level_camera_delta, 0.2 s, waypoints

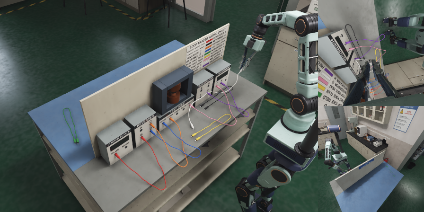R 509 978 1333, -27 93 -25, 68 0 -73, 11. Base. Camera 2096, 0 70 71, 100 0 0

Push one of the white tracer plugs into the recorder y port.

R532541526495504506489 B500500500
